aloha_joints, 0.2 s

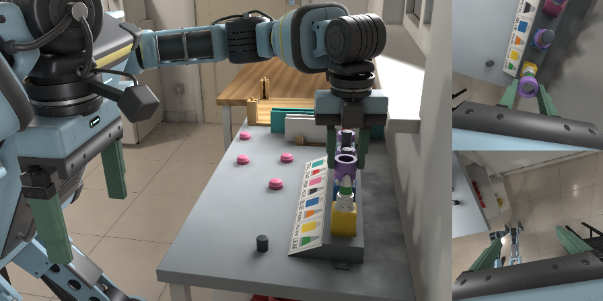R joints 134 72 -72 131 116 -110 65, 341 -315 270, 0 0 -100, 0 -100 0, 110. L joints 124 9 -84 62 91 -98 149, 609 50 177, -1 -1 -100, 100 10 -1, 38. Torso joints 368. Base. Camera 581 -666 515, -23 88 -41, 97 23 -5
[2.156, 0.162, -1.462, 1.084, 1.582, -1.707, 2.594, 0.35, 2.341, 1.254, -1.250, 2.292, 2.019, -1.925, 1.134, 1.00, 0.368, 0.000, 0.000, 0.000]

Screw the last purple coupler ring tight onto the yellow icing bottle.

[2.098, 0.170, -1.484, 1.093, 1.548, -1.645, 2.686, 0.30, 2.336, 1.257, -1.252, 2.294, 2.015, -1.920, 1.131, 1.00, 0.370, 0.000, 0.000, 0.000]
